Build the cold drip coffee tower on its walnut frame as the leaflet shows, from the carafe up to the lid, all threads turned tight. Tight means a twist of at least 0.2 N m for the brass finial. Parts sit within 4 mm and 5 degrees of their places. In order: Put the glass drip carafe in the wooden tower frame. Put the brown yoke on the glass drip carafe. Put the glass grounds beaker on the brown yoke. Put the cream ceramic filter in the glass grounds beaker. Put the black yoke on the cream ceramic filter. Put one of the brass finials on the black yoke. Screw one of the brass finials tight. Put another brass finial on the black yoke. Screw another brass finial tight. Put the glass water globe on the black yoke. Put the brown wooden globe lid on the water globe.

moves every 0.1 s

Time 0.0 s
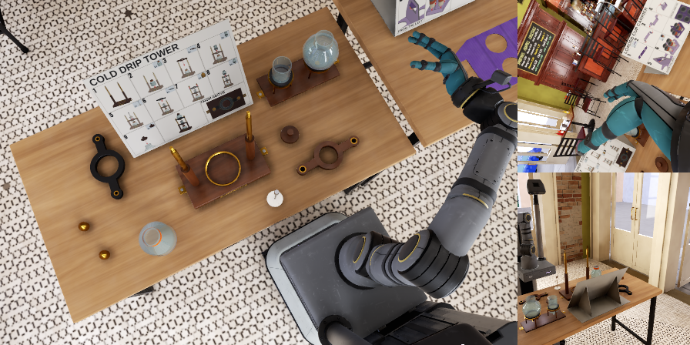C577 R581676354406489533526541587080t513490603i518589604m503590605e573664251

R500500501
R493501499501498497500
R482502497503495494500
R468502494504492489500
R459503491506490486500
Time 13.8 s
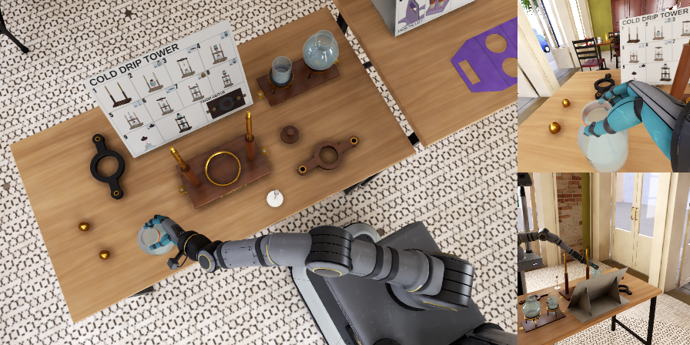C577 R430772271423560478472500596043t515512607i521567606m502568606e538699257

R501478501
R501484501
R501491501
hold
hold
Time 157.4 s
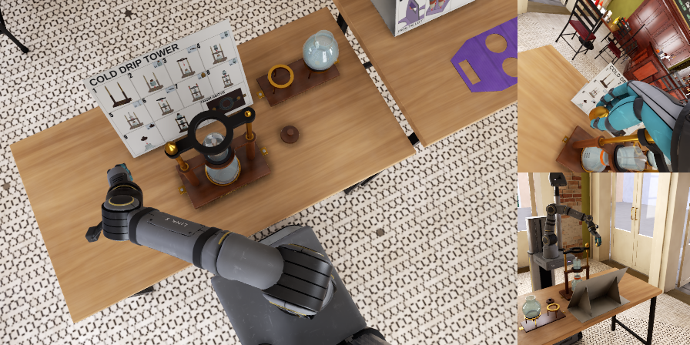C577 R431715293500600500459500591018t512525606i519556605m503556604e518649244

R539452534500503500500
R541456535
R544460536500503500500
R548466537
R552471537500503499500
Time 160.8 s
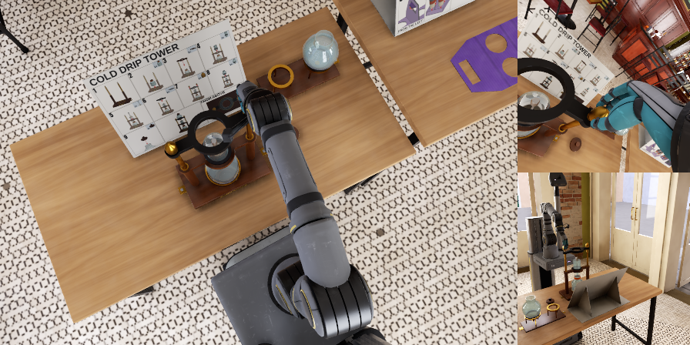C577 R497705334501600496472505596018t511525606i519556605m503556604e530648238

R501498501
R501497501
R501498501
R501502501
R500506501
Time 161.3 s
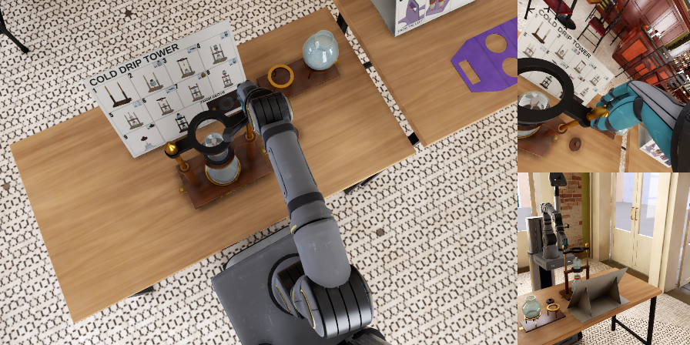C577 R498705335501600496472504596018t511525606i519556605m503556604e530648238

R500509501501500500500
R499509501503500501500
R498508501504500501500
R498508501503500501500
R498506501
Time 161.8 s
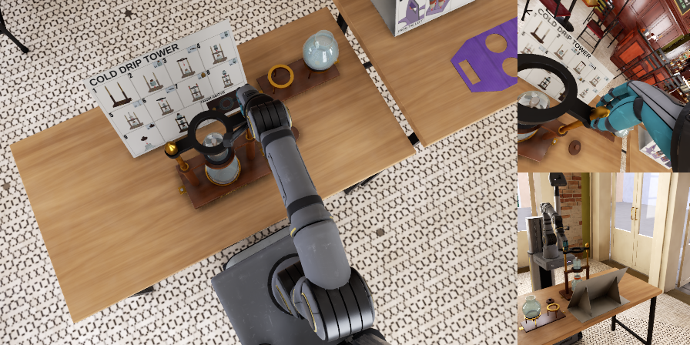C577 R497708334500600499472500596018t511525606i520556605m503556604e531648237

hold
hold
Rt502511497i498499500m500502501
R500501502500503500500t503521493i498493498m500498500
R500501502500519500500t504531488i498486496m501495499
R500501503500538500500t505533486i498483494m501491498
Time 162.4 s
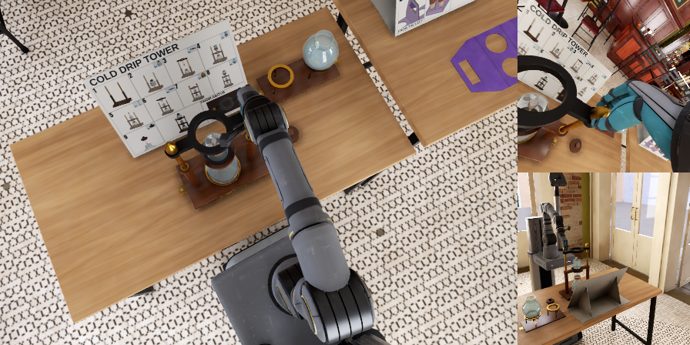C577 R497708334500600499483501599017t511527606i519557605m503558604e530648237

R500501504500553500500m501491497
R500501505500561500500t505531486
R501501505501564500500i498482494
R501500505501565499500
R502500505501565499500
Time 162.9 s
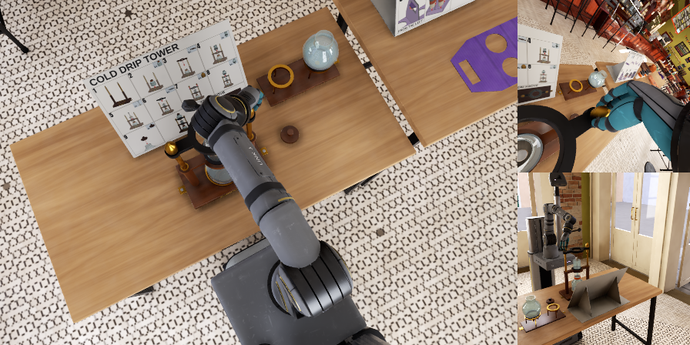C577 R496708335499600499567501575017t510527605i519556605m503558604e523648246

R502500505500565499500
R503500504500565499500
R503500503500563499500
R503500502500547499500
R503500501500526499500
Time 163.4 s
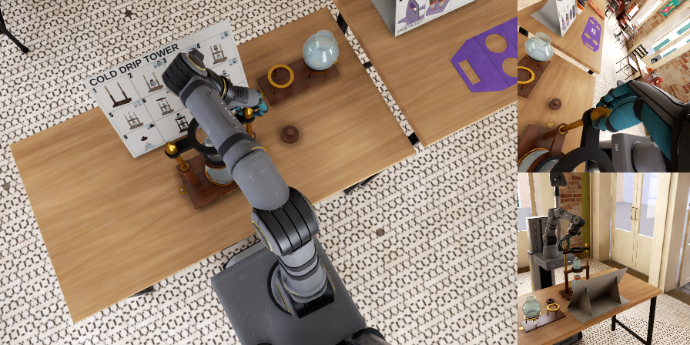C577 R496708336500600500600500498017t509527605i519556605m503558605e513655267

hold
hold
R503500501500501500500t508531487i498484494m501490497
Rt507527489i498486495m501491497
Rt503512497i499494498m500496499
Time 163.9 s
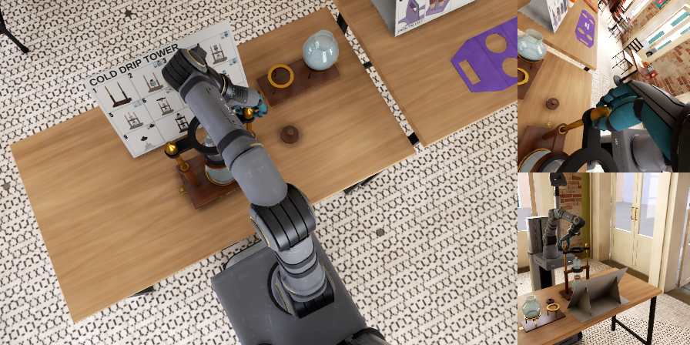C577 R496708336500600500600500494017t509527605i520556605m503558605e512656269

R503500501500499500500t499500500i500501500m500501500
R502500501500483500500t500499500i500501500
R502500500500463500500t500499499i500502500m500502500
R501499500500446500500t500499499i500503500m500502500
R501499499501439500500t500497499i500505500m500505500
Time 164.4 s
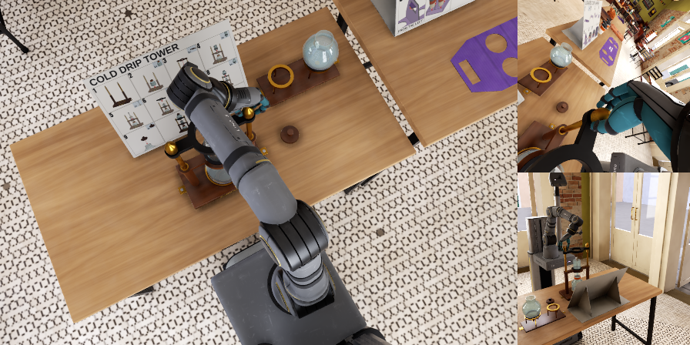C577 R497708336499600500593501537025t510522605i520558605m503560605e516652261

R500499499501436500500t501489498i499509500m500509500
R501499498501436500500t503490498i499506500m500507500
R500499498500436500500t503493499i499502500m501503500
R501499499500437500500t502499500i499499500m501499500
R501499500501438500500t501502501m500497501
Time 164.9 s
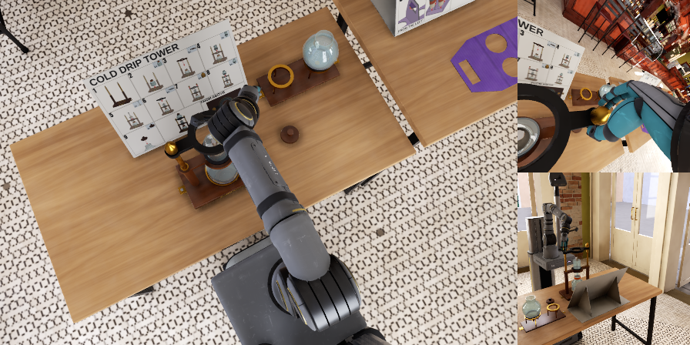C577 R497708335500600499524501597039t512513604i518564605m504567605e526648241

R502499500501440501500m500496500
R502499501501441501500m500497500
R502499501501442501500t500501500
R501499502501441501500
R501499502501440501500
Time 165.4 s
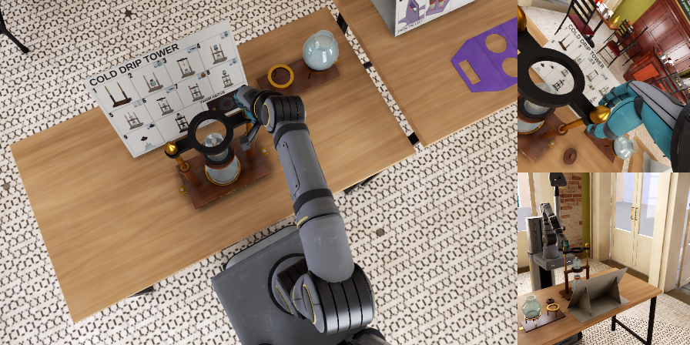C577 R497708334501600499440501580035t513515605i518564605m504563605e531648239

R500499502500438501500
R500498502500436501500
R500498502500435501500
R501499502500436501500
R501500502500436501500
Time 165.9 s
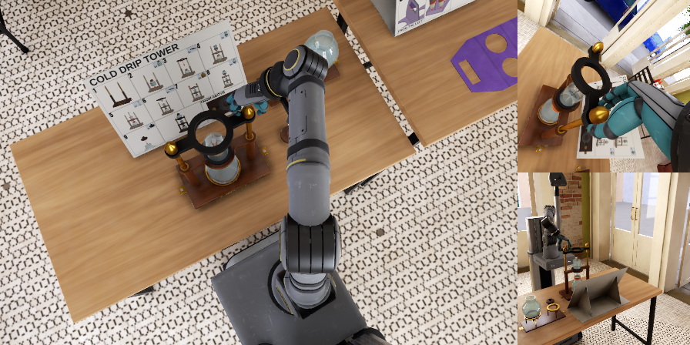C577 R498707335501600501400501499035t513515605i518564605m504563605e522651258

R501501502499436501500
R500500501499446501500
R500500501499466501500
R501500500499485500500
hold
